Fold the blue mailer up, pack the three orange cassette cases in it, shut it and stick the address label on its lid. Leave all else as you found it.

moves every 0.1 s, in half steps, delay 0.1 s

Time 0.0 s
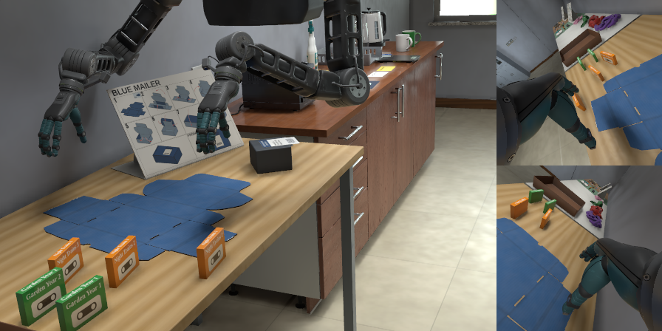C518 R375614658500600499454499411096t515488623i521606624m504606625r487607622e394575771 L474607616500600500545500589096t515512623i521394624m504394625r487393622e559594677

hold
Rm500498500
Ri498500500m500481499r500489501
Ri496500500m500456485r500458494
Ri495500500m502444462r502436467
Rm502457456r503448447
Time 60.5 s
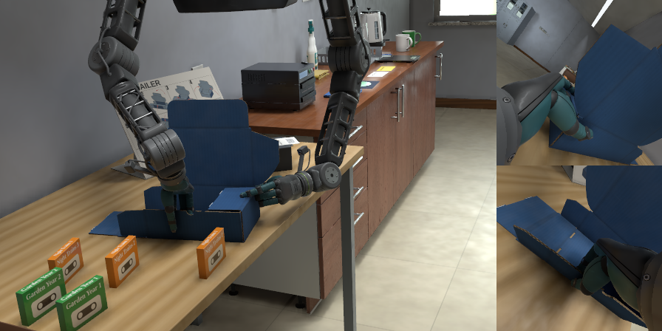C518 R447654608498599484516516597001t516530623i521546624m504546623r489545619e412564662 L489645629401516502506522597050t515498624i516409625m506457574r490460566e565578700

R512450498490512504500t499486500i501526501m499522502r500520502 Li495498499
R519424495483526505500t499471500i500537500m499533503r499531503
R530424495484542503500t499464499i500534500m498532502r498532502 L502506500i495498499
R539440493494556499500t500479500i500523499m501518501r500521501
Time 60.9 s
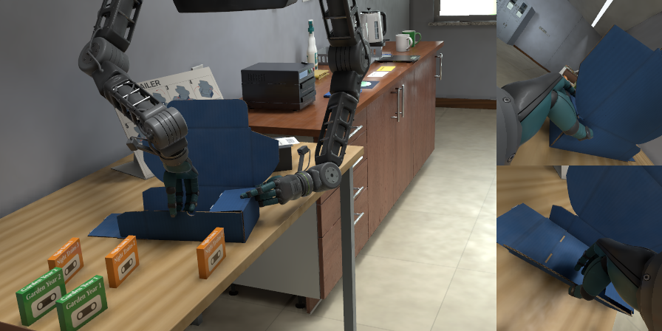C518 R450642607493597476528525593048t515510624i521573626m502572625r488570622e405564665 L489645629401516502506522597051t515498624i514408625m506456574r490460566e566578700

R551462491509574490500t500499500m502512500r500514499 Li496499500
R559480492519588482500t500509501r500508499 Li497499500
R562490495525594478500t500508501
R562490495525594478500t500504500r500502500
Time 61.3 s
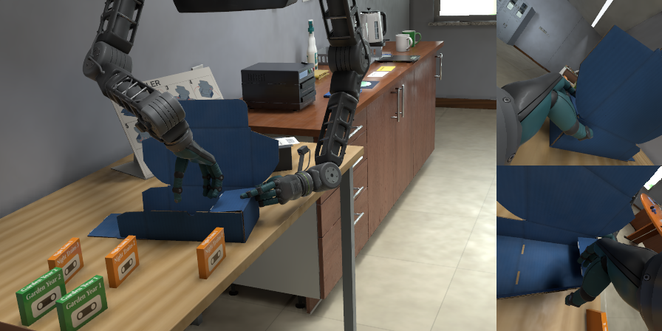C518 R461635606491599490577513563072t515502624i521589625m504588626r487589622e406567668 L489645629401516502506522597051t515498624i514408626m506456575r490460566e565578700

R560492496525594478500
R560492496523592478500
R558496496521586480500 Li498499500
R556502494519574482500 Lt500498500
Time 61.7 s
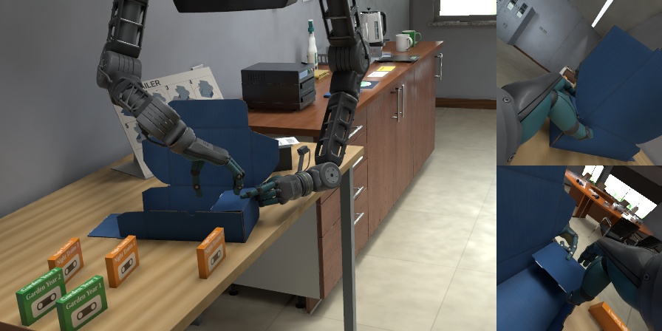C518 R476633606511599511599490491070t515504624i521589625m504589626r488590622e412576681 L489645629401516502506522597051t515498624i514408626m506456575r490460566e565578700

R551522491510546490500
R543538491 Li498500499
R527528493
hold
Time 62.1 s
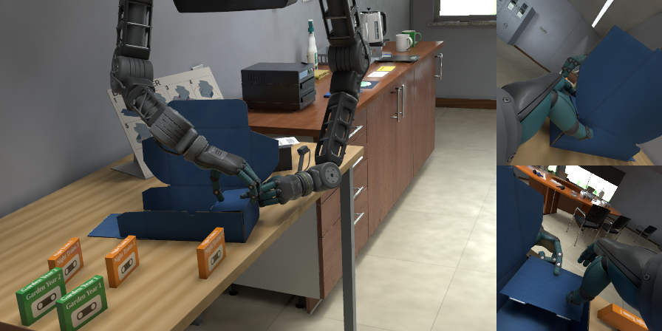C518 R485638605517598513595487471070t515504624i521589625m504589626r488590622e418578683 L489645629401516502506522597051t515498624i515408626m506457575r490460566e565578700

Lm500500499
hold
R500504500t500506500i500495500m500495500r500495500
R502520498 Lt500499500
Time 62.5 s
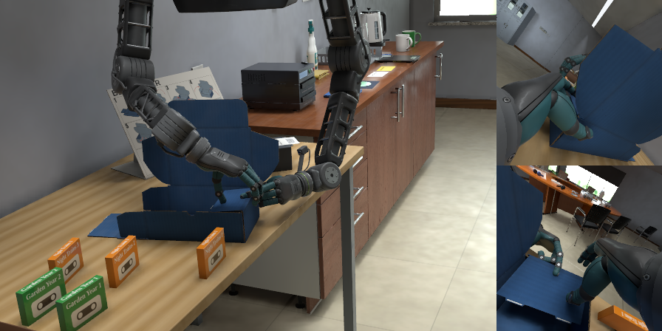C518 R486638604517598513595487471070t515504624i521589625m504589626r488590622e419577683 L489645629401516502506522597051t515498624i515408625m506456574r490460566e565578700

R506538497500498500500t500506500i500495500m500495500r500495500 L504506499502496500500
R506546497500496500500t500505500i500495500m500495500r500495500 Li498500500m500500501
R506548497500496500500t499505500i500495500m500495500r500495500 L504502501502496498500
R506544499t499505500i500495500m500495500r500495500 L504498501502496498500i499501500
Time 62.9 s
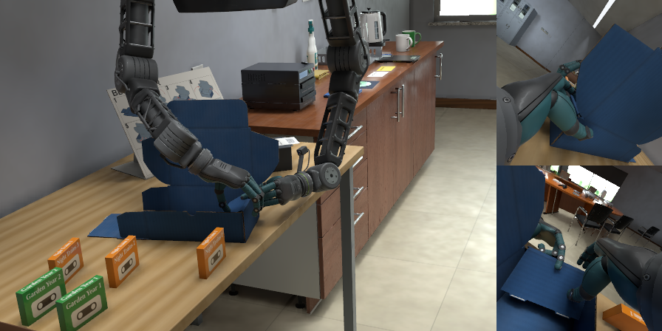C518 R486646604517598513595487473056t516511624i521582625m504582626r488583622e422577680 L489645628401516501504522598051t516498624i514408625m506457574r490460566e565578700

R506538501t499499500i500495500m500495500r500495500 L506494501
R504534499i500495500m500494500r500495500e509492484 L506490501i500501500
R504532499i500495500m500494500r500495500e505488479 L506486499
R504530499500500498500i500495500m500494500r500495500e505490479 L510484496499498496500t500501500i502500500
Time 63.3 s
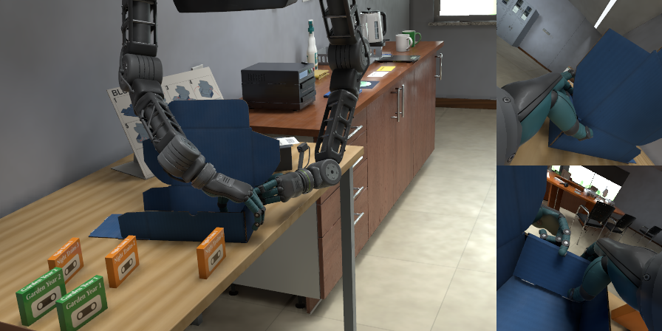C518 R487654604517598514596487474050t515511624i521576625m504576626r488577622e425575677 L491644629401517499503521598050t515497624i513409625m506456575r490460566e566577703

R504524499i500495500m500494500r500495500e507492483 L512484498499498494500
R506514499i500495500m500494500r500495500e502494487 L508488499501500494500
Ri500495500m500500499r500495500e497496492 L502494500505500493500
Ri500495500r500495500 L496498499505498493500
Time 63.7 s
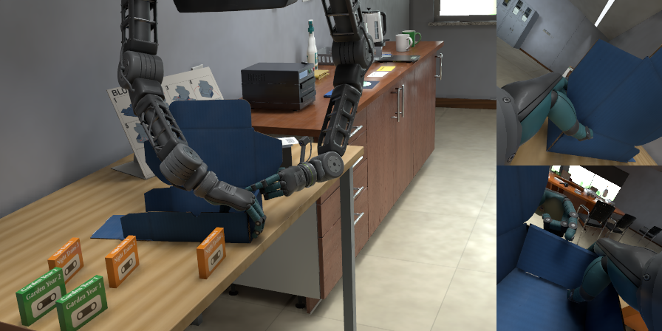C518 R488658603517598514596487474045t516509624i521570625m504569626r488571622e426573673 L492641628402521499503521598051t515498624i515409625m506456575r490460566e569575705

Ri500495500r500495500 L496500501505498493500
Rt500511500i500496499m500497500r500498499e491496495 L496500501507500495500
Rt501527496i500489496m500491498r500496499 L496498501507500495500
Rt503541490i499482493m501488497r500494498 L496498499505500495500
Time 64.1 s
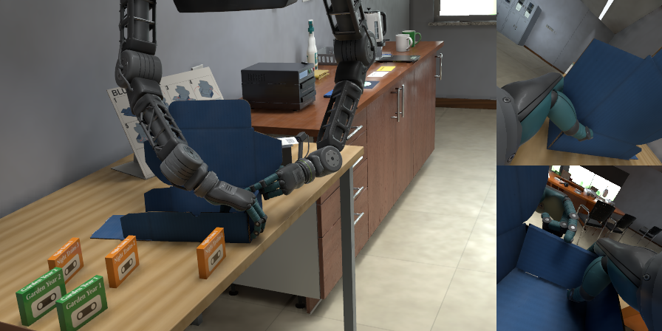C518 R488658603517598513596487474041t516512624i521566625m504570625r488568622e425573672 L492641628403526499503516599051t515498624i515409625m506456575r490460566e571574707

Rt503537488i499480492m501489496 L496498501505500495500
Rt503531489i499475491m501487497r500495499 L500498498503500495500
Ri500476491m500488497
Rt502519493i500479492m500491499r500498500 L500500500t500499500
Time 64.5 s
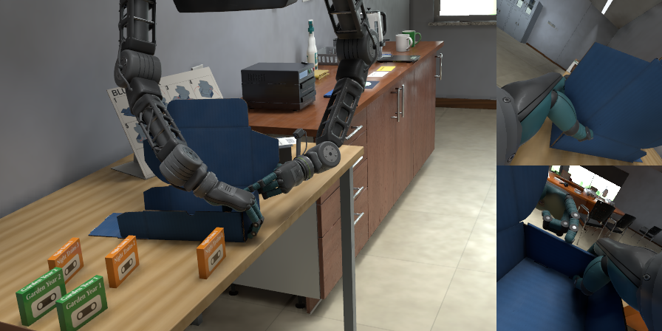C518 R488658603518598513595486473004t516537620i519555623m505556622r488561620e424573672 L491641628404529500504513599052t515499624i515409625m506456575r490460566e573573707

Rt502522491i500477490m500490497r500498500
Rt503525489i502476490m500490497r500498500 Lt500498500
Rt503527488i500476489m500489496r500498500
Rt503529487i498475489m501488496r500498500
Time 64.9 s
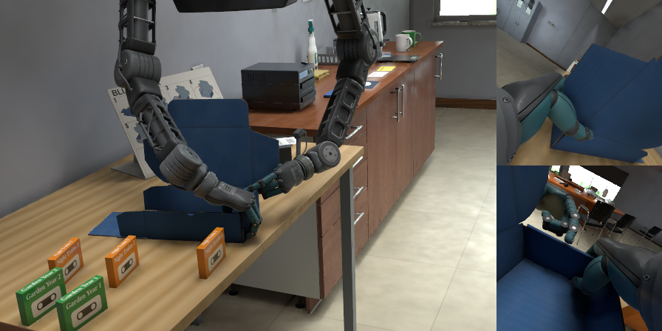C518 R488658603518597514595486473004t516535622i520553624m504554623r488559620e424573672 L491641628404529500504513599052t515499624i515409625m506456575r490460566e573573708

Lt500498501
Rt503530486i498476488m501489495r500498500
hold
Rt502531485m499489493r500498500 Lt501497500
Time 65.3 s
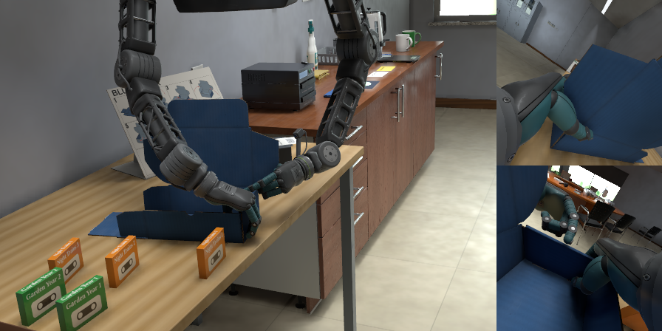C518 R488658603518597513595486473003t517534623i521552625m505552625r488557620e424573672 L491641628404529500504513599052t515499625i515409625m506456575r490460566e573573708

L500502498
Ri498477487r500498500 L499512494
L496522490t500497500
Rm502489493r501498499 L497526492t499496500e491512481
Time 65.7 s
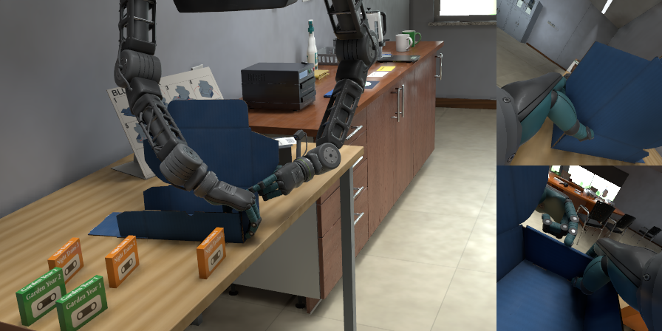C518 R488658603518597514595486474003t516534623i521551625m503552624r488555620e424573672 L491643627404529500504513599053t517500624i515409625m506456575r490460566e571574706

L497524496
L500526498t498495500
L500530500i497499500
L500534500t497495501
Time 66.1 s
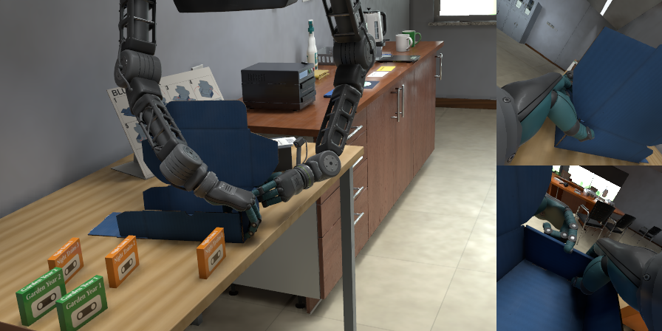C518 R488658603518598513595486473003t517533623i521551625m508552624r489554619e424573672 L491646626404528500504515599052t517499624i521409626m506456575r490460566e570575704

Rt502532485m497488493 L500536500i493499500
L502532502t496494501i489501500
Li486502499
Li484505499
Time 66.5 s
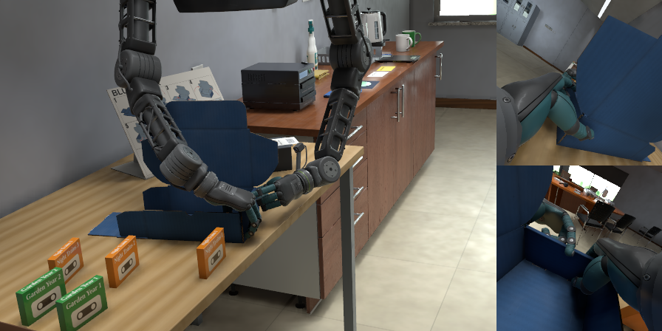C518 R488658603518598513595486473003t517533623i521551625m508552624r489554619e424573672 L490648627404527499504518598054t516499625i527404626m506456575r490460566e567577702

Ri498479488m497487492 Li483506499
Lt496494500i482507500
Li481508500
Li479509499
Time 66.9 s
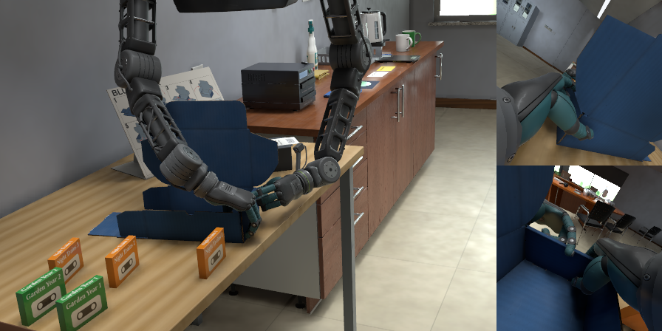C518 R488658603518597513595486473003t516533623i521551625m503552624r489554619e424573672 L490648627404527499504518598053t516498625i527405626m506456575r490460566e566577702

Li478510499
Rt501524491i498484492m502490494 L504520501i477511498
R498500502t500509498i499494498m501497499 L504504501t496495500
R496498503t500499500i500501500m500501500r500501500 L506484501i478511498
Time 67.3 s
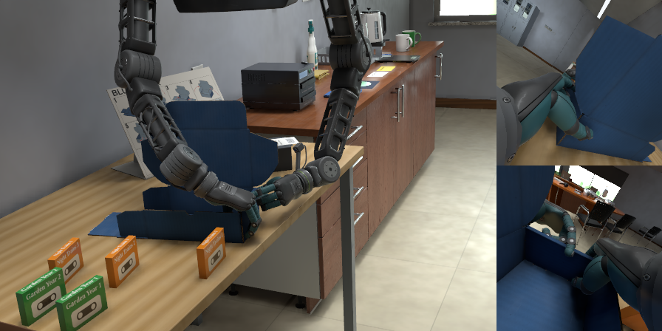C518 R489658603518597514595486474004t516533623i522551625m503551624r488554619e424573672 L490648626404527499504518598052t514499624i525407626m506456575r490460566e567577703

R496498503t500497500i500503500m500503500r500504500 L506472501
R496494503t500495499i500504499m499504499r500505500 L511470502t502494500i488509498
R496472503t500483500i501521499m499520500r500518501 L535472500t503494500i491506498
R498448500i500523499r500516502 L568480496t503497500i491502498e528478520
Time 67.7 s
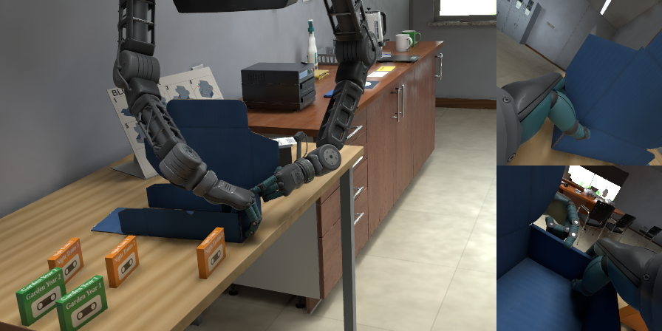C518 R488657604517598514596487474012t516529623i521556625m502556624r488558619e423573673 L492641626404529500504514599044t511495624i512415625m506456575r490460566e572574706

R496434501t499492501i499517500m500515501r500512502 L589486489499498492500t503503500i499495500e528476522
R489428504t499500501i499505501r500505501 L594484482497498484500t502505500i502494500
R482426503i499499501m501502501e451496510 L599480473494498475500
R484428503 L594478468493498471500i503497500
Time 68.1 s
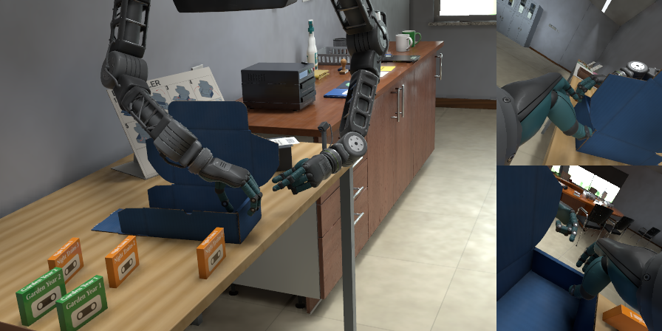C518 R486642604517598513595487474042t515518624i521576625m502574625r488573622e415574676 L511638623407537498504515599048t515496624i513410625m506456575r490460566e580569710

R488456502i500499500m502500500 L557486478495498481500
R496486501r499501500 L519496493
Rm501500500 L500500502500500500500
R500500500
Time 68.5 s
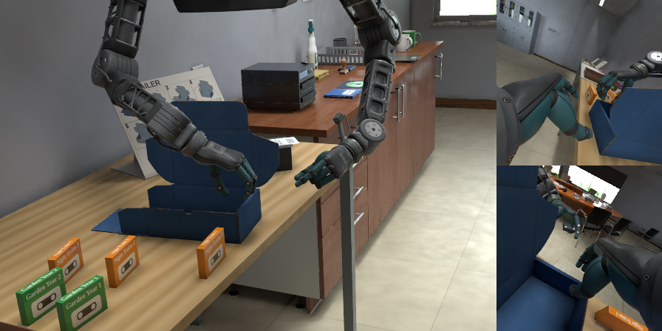C518 R484634605517598513595487474041t515519624i521575625m504574625r488574622e408573678 L522636619412548496505517598051t515498624i515408625m506456575r490460566e588563710

hold
Rt500507500i500508500m500493500r500493500
Rt500520500i500516500m499490501r499489500
Rt503531493i500517500m500485494r500484496
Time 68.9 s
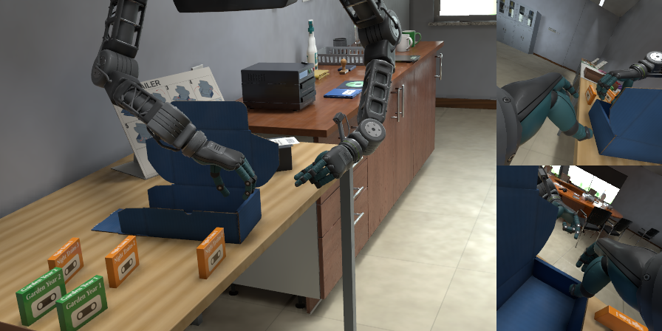C518 R484634604518598513595486474038t515522624i521579625m504571625r487572622e409573678 L522635620412547496505517598051t515498624i515408625m506456575r490460566e588563710

Rt506537483i501517498m501485493r501485495
Rt507535480i502517497m501485493r502485494
Rt507530474i502517496m501486491r502486493
Rt506523478i502516495m500487491r502487492
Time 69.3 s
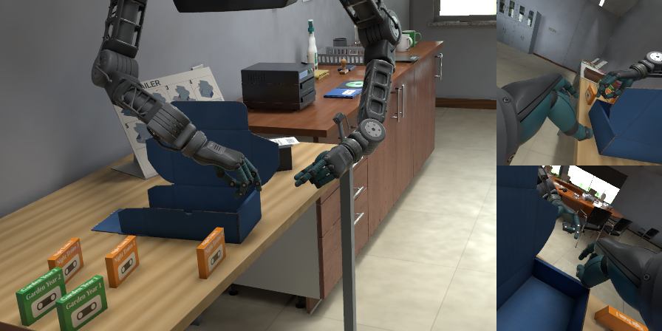C518 R484634604518598513595486474000t521564608i522601623m505553619r488552616e409573678 L522635620412547496505517598051t515498624i515408625m506456575r490460566e588563710

Rt504515483i502516494m500488490r502487491
Ri502516492m500489489r501488490
Rt501503497i502515492m500490489r501489490
Rt500501498i501512491m501491488r501490489
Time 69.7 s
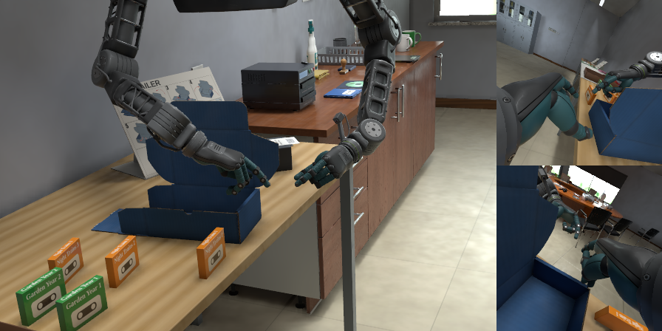C518 R484634604518598513595486474000t526583588i525622616m505537605r490536604e409573678 L522635620412547496505517598051t515498624i515408625m506456575r490460566e588563710

Rt500500499i501511491m500492488r501491488
Ri501509492m500493488r501492488
Ri501511490m500496491r501494489
Ri501509491m500499493r501497491 Lt500502500i501498500m500500503r500501501
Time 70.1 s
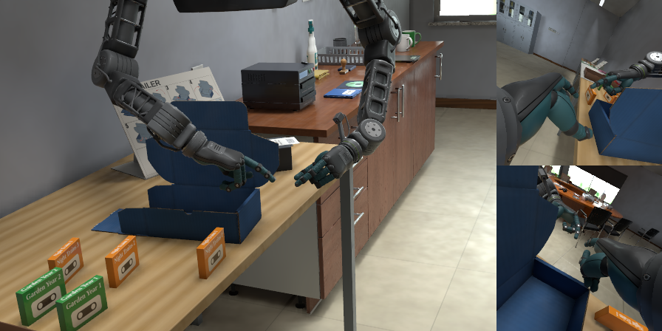C518 R484634604518598513595486474000t526584587i526636605m505527590r491525590e409573678 L522635620412547496505517598051t515498624i515408625m506456575r490460566e588563710

Rm500501495r501499493 Lt500506500i503493500m499499520r500502514
Rm500501495r500501495 Lt500511500i505489500m498478542r499493537
Rm500501495r500501495 Lt500512499i505492500m498445545r498456553
Rm500502495r500501495 Li503493499m499446530r498438542
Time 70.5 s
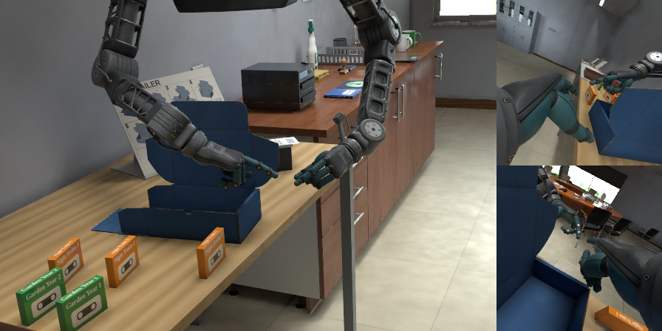C518 R484634604518598513595486474000t526584587i527643597m505527583r492523581e409573678 L522635620412547496505517598068t515506624i519399625m505448607r489460592e588563710

Rm500502495r500501495 Lm500462509r499447519
Rm500502495r500502495 Lm500481500r500469501
Rm500502495r500502496 Lr500487498
R496498499500500502500m500502496r500502496 L499500494500506498500t500496501i500505501m500507500r500502498
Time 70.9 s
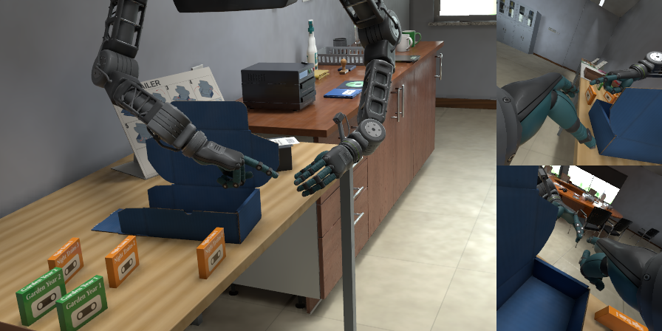C518 R484634604518598513595486474000t526584587i527643597m505530576r492525574e409573678 L522635620412547496505517598096t515512623i521396625m504397626r488398623e588563710

R477492496500504512500m500503496r499502496 L499490472494534487500t500489501i500512501r500509499e544500436
R456482489501508520500m500503496r499502496 L497480446488564476500t500485501m500511500r500510499e581492368
R446476483502510524500m500503496r499502496 L496474430485578470500t500488500i500507499m500511500r500512500e588478325
R444478483502510526500m500503496r500503496 L496474432484580468500t500489500i500507499m500511500r500512500e567466312
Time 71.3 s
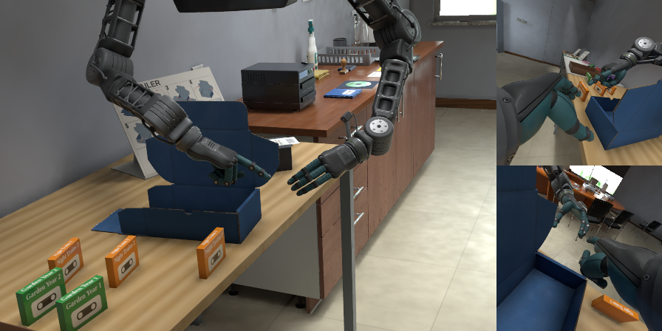C518 R476631603506599514595499469000t526584587i527643597m505534570r491528568e403571677 L521633611424560525545521587075t515497625i521408626m504408626r488407621e602562686

R443480489502510526500m500503496r500503496 L496476440484578468500t500488500i500510500m500512500r500512500e533466326
R444480491502510524500m500503497r500503497 L496478442484576468500t500487500i500511500m500512500r500512500
R438482494504510522500m500503497r500503497 L491478447483576470500t500489500i501511500m500512500r500512500
R429486500506508521500m500503497r500503497 L482480452481576473500t500491500i500511500m500506500r500505500
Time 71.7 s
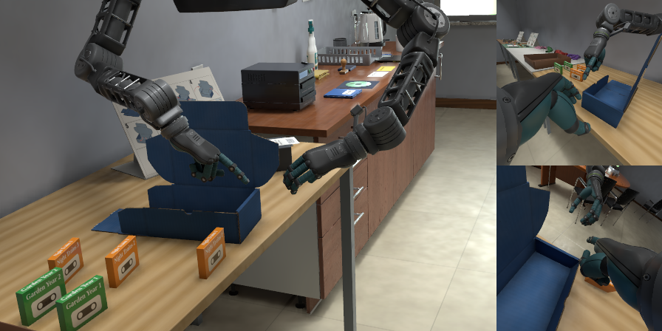C518 R465627601491598515592514463000t526584587i527643597m505537566r491532564e399568676 L522629601457577548584514551050t515485625i521419626m504421626r488421622e605557659

R407494514509508517500r499503497 L464486468477572482500t500498500i500505500m500505500r500505500
R387504527512506512500r499503497 L449490484472570493500t500498500i500505500
R377510539514506508500r499503497 L440492496471568497500i500503499m500502499
R379510537514508508500r500503498 L442492494471568497500t501489498i500508499m500504499
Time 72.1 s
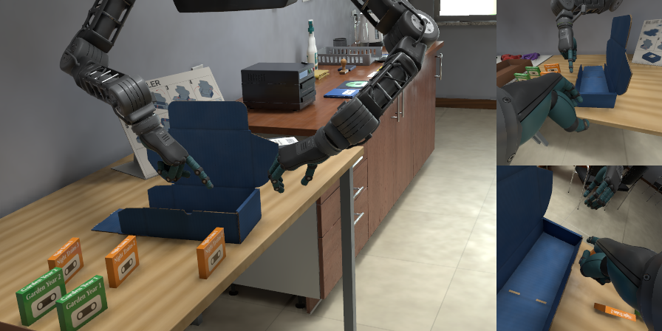C518 R443626605481595523587527459000t526584587i527643597m505540564r490536560e389565679 L515627595493589546600509498038t515480625i521427626m504428626r488427622e593559639

R378508535515506507500 L444492491471568499500t500497499i500503499m500501499
R378508535515506507500 L442492494471568499500t501490498i500505499m500503499
R377510537514506508500 L443494498471568497500t500504501i500497501m500498501
R380510537514506508500 L445494497471568499500
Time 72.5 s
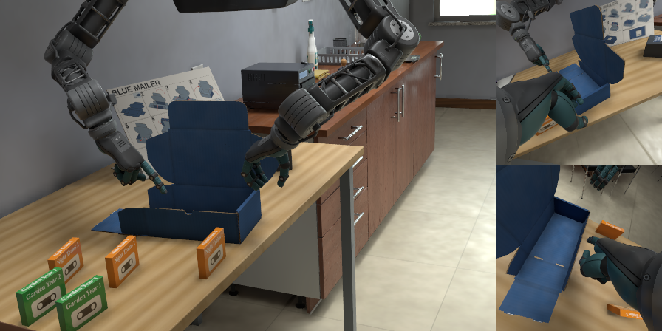C518 R416628614477591534583536458000t526584587i527643597m505540564r490538559e378560687 L504626593513596524585501448026t515473623i521433624m504431624r488428622e578560628

R402512531513506506500 L442502504478572504500i500496501m500498501
R427516525511504504500 L437510513485576507500
R447522521509502503500 L430518520490580512500
R459526519508502501500 L429522524494584513500
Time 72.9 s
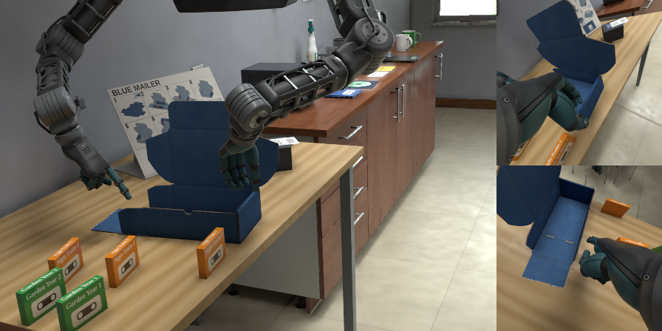C518 R396631620475587542580543459000t526584587i527643597m505540564r490538559e371556692 L491627593516599500545493411034t515478624i521429626m504429626r488428622e563559620

R467526518508502499500 L427524527496584513500
R469526518508502499500 L427526527496584515500
R469526518508502499500 L429526524496586515500e408484494
R470524515506502499500 L433524524496582513500e415482498
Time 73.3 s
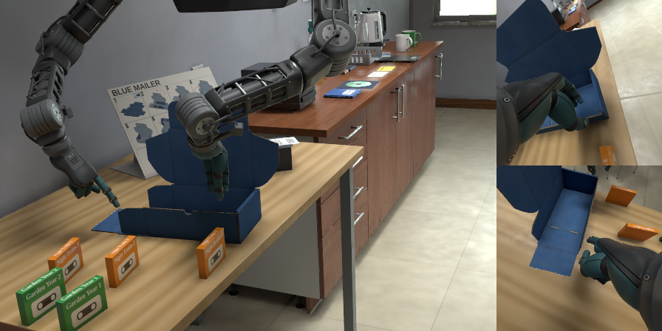C518 R389637625477585548580544460000t526584587i527643597m505540564r490538559e371556692 L474633598502600492484492402034t515478624i521429626m504429626r488428622e543559617

R479514510504502499500 L456514514497552509500
L483506507499520504500
L502500500
hold
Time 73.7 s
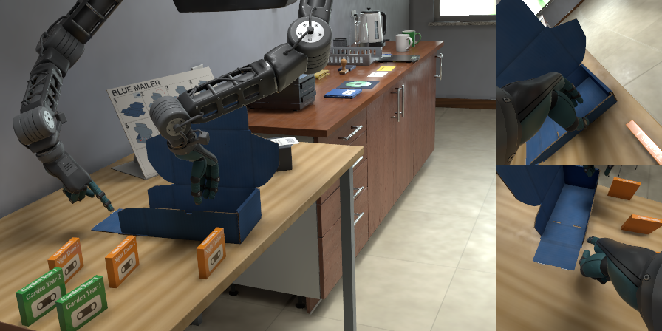C518 R385639626478584550580545460000t526584587i527643597m505540564r490538559e371557692 L467635601494599491454489412034t515478624i521429626m504429626r488428622e531556617

R498500500
hold
hold
R498500500
hold
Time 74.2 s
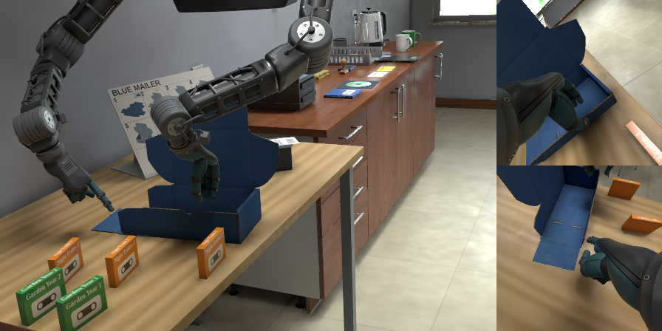C518 R385639626478584550580545460000t526584587i527643597m505540564r490538559e371556692 L467635601494599491454489412034t515478624i521429626m504429626r488428622e531556617

hold
hold
L502534500502498500500t500494500i500506500m500505500r500505500
L504566497
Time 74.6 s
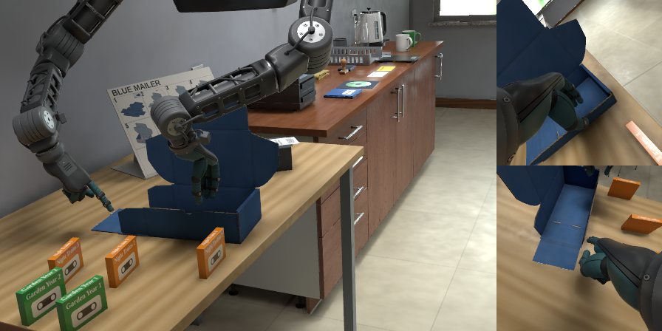C518 R385639626478584550580545460000t526584587i527643597m505540564r490538559e371556692 L467636601494599491454489412034t515478624i521429626m504429626r488428622e531556617

L502566500502498500500i500506500m500506500r500505500
L500548498t500495500i500506500m500506500r500505500
L500542498t500496500i500506500m500506500r500505500
L500540502t500496500i500506500m500506500r500505500
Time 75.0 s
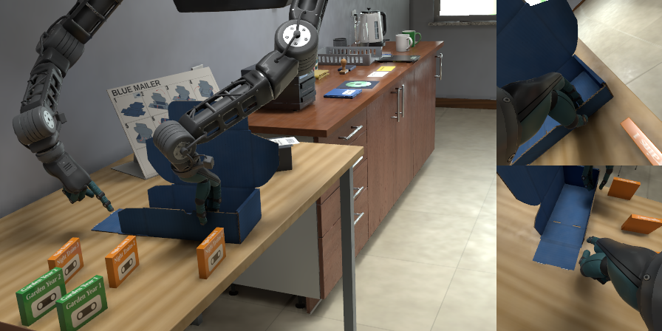C518 R385639626478584550580545460000t526584587i527643597m505540564r490538559e371556692 L467649600494600493455491411019t515471624i521437626m504436626r488435622e523558621

L498524502t500496500i500506500m500506500r500505500
L500508500t500496500i500506500m500506500r500505500
Lt499496500i500507500m500506500r500505500
Lt499495500i500507500m500506500r500505500
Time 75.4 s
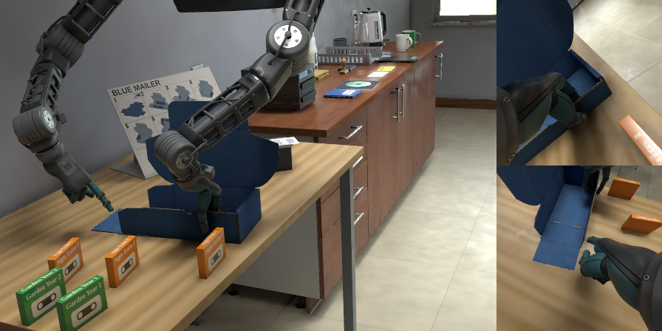C518 R385639626478584550580545460000t526584587i527643597m505540564r490538559e371556692 L467653601494600493455491411007t516466624i521444626m504444626r488441622e519558624

Lt500495500i500501499m500505499r500505500
Lt500495500i500499499r500505500
Lt502486495i499511496m500504498r500509500
Lt504472487i498519492m500507496
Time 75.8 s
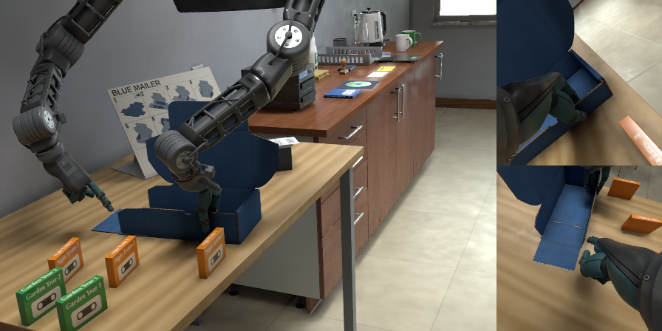C518 R385639626478584550580545460000t526584587i527643597m505540564r490538559e371556692 L467653601494600493455491411000t515463625i521448626m504449625r488447622e519558624

Lt506461478i498525487m501511494
Lt505462478m501509495
Lt504460478i496526487m501510495r501506497
Lt504461478r501507496
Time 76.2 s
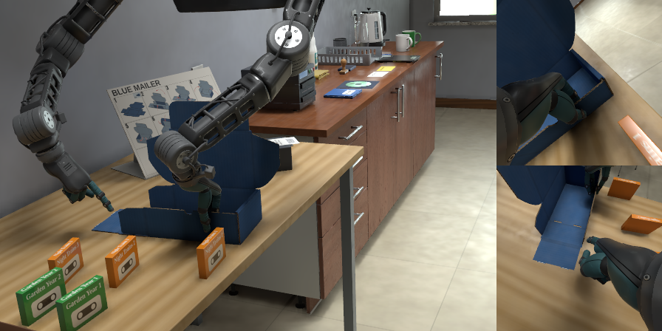C518 R385639626478584550580545460000t526584587i527643597m505540564r490538559e371556692 L467653601494600493455491411000t516461624i521449626m505450624r487452622e519558624

hold
Re509512503
R500500498e522526508
Re530534509 Le501496494
